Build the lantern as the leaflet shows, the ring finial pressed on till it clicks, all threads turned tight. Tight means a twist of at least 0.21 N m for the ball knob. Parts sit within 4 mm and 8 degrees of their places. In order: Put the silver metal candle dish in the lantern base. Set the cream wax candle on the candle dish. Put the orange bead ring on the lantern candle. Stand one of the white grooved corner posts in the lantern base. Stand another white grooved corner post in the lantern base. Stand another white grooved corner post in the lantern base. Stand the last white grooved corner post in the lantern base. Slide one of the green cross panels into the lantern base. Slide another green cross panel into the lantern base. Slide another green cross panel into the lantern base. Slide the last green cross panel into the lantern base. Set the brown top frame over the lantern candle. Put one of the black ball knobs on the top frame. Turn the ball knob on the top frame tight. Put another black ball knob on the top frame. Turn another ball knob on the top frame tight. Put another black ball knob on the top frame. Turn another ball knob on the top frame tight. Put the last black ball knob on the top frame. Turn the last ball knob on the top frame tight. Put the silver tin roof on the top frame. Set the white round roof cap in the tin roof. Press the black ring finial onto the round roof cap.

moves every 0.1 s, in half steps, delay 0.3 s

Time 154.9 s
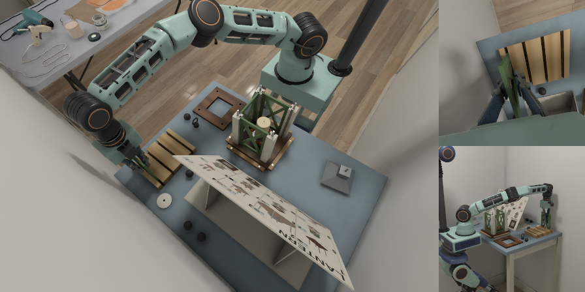C561 R427652314499600499563501578006e483582382

hold
hold
R500486500
R500470500
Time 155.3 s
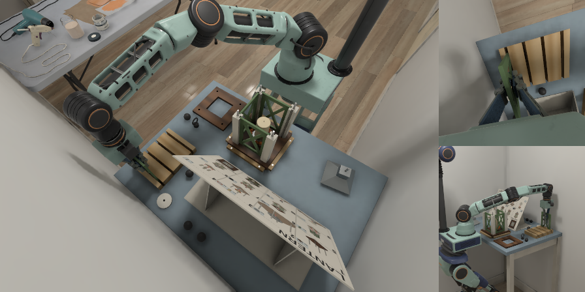C561 R427652314499600499563501578005e483582382

R502444500
R505424503500502500500
R518410512500508500500
R534408522500516500500
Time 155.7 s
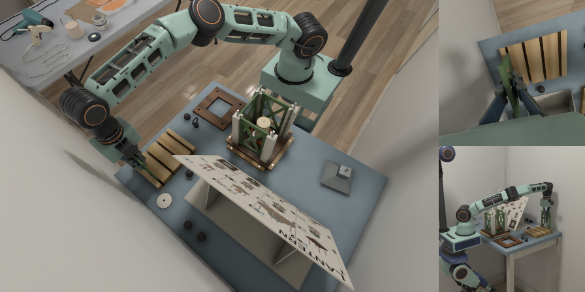C561 R427647314499600499563501578005e484581382

R554416533500524500500
R571424541500530498500
R582430546500534498500e544418568
R588432547501538496500e555418564
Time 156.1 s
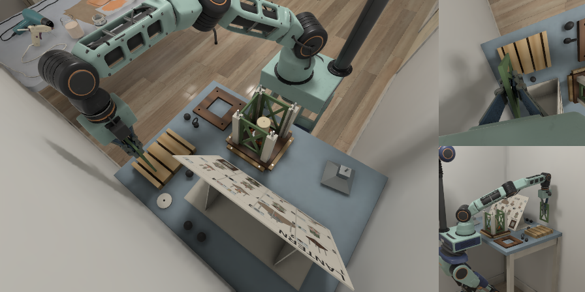C561 R434626319498600498572502570005e489568388

R590434544501538496500
R589434539501538496500
R592434536501540496500
R594434530500540498500
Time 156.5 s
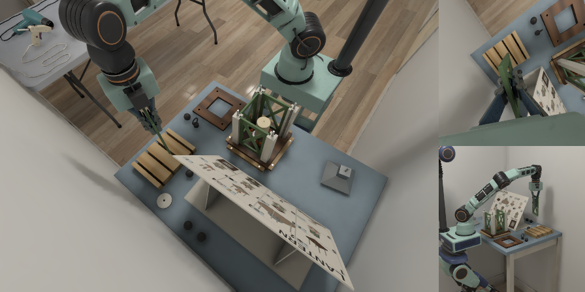C561 R453611328498600498588502548005e500550403

R596434527500540498500
R599438523501540496500e602446513
R600448519501540496500e614450504
R601458515500540498500
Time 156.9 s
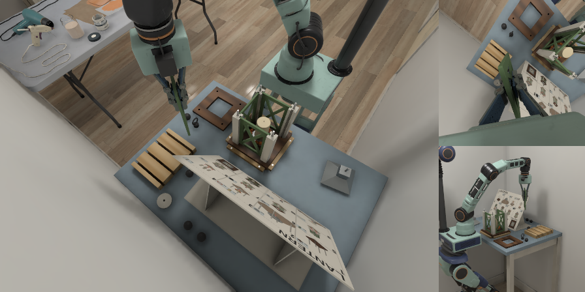C561 R470599334498600498597502524005e514539410

R586476512500534498500
R563492504501526496500e568484491
R551498502501522496500e516498520
R549496503500518498500e484504541
